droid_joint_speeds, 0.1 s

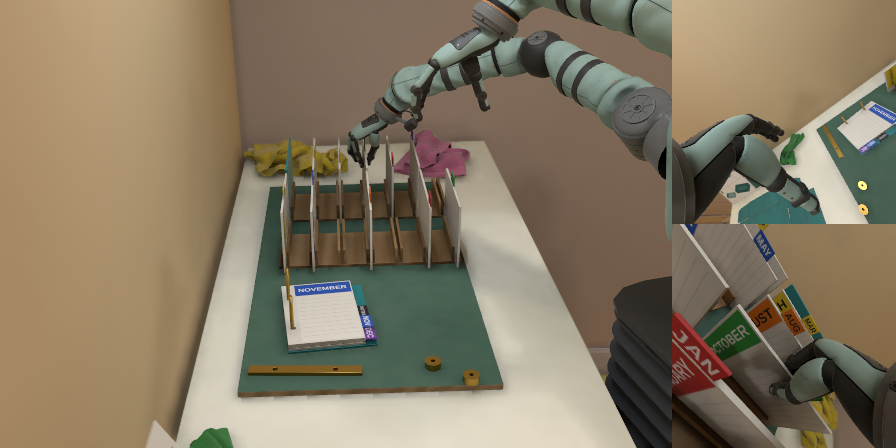R joints 55 102 -77 63 131 -37 -13, 446 -726 124, -4 -17 -98, 98 -21 0, 0, tips 13 32 104, 20 44 106, 5 44 105. L joints 145 27 -92 69 -105 99 -139, 484 -98 444, 0 0 -100, -100 0 0, 81, tips 13 10 103, 18 -89 104, 3 -90 105. Torso joints 232. Base. Camera 875 928 800, -19 -88 -44, -97 23 -3

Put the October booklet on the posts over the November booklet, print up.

[0.01, 0.02, 0.01, 0.00, 0.01, -0.03, 0.00, 1.00, 0.012, 0.036, -0.046, -0.009, -0.032, -0.029, -0.002, -0.020, -0.028, 0.00, 0.00, 0.00, 0.01, 0.00, 0.00, 0.00, 0.00, 0.000, 0.000, 0.000, 0.000, 0.000, 0.000, 0.000, 0.000, 0.000, 0.000, 0.000, 0.000, 0.00]
